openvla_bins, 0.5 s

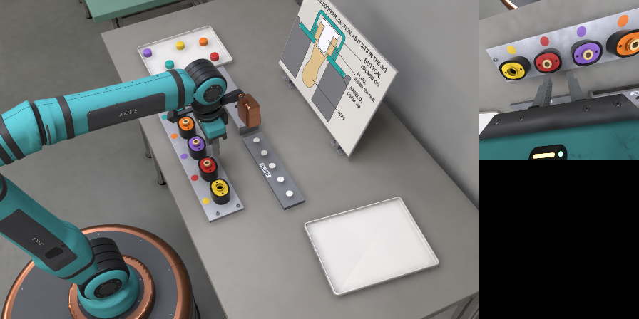R -71 -35 1406, 5 63 77, -40 -70 59, 30. Camera 2003, -4 -63 -78

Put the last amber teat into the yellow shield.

171 69 175 128 128 128 69
